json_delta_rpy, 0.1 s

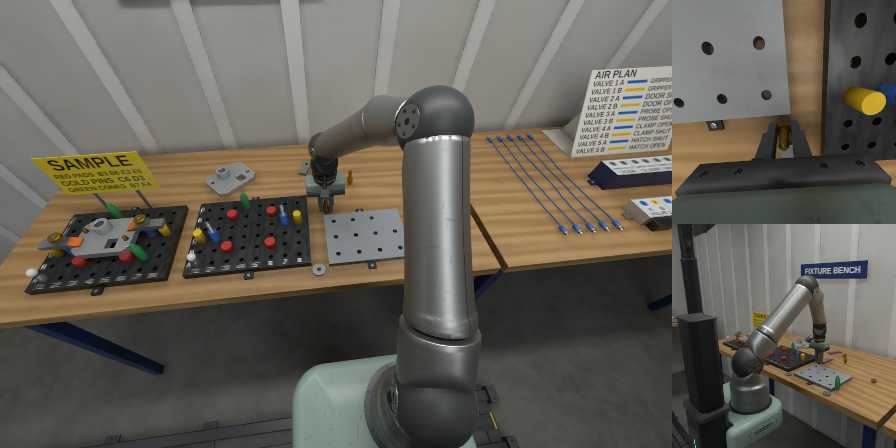R 588 105 30, 0 0 -100, 0 100 0, 19. Base. Camera 8 141 665, 62 -7 -78, -12 -99 0

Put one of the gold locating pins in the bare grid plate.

{"arm": {"position": {"x": -0.4, "y": 1.0, "z": 5.9}, "grip": 0.00}}
